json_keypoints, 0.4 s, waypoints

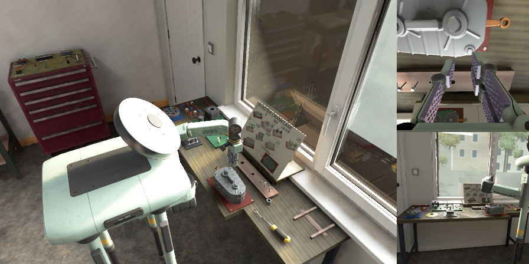R 616 196 142, 0 0 -100, 1 100 0, 28. Base. Camera -6 -764 1209, 32 73 -60, 90 -43 -4
{"arm": {"points": [615.8, 196.6, 262.3, 615.6, 172.4, 142.3, 616.1, 220.1, 142.2]}, "base": [0.0, 0.0, 0.000]}

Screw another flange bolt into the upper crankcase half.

{"arm": {"points": [649.0, 153.6, 265.9, 667.4, 138.6, 145.9, 630.4, 168.7, 146.0]}, "base": [0.1, 0.1, 0.000]}
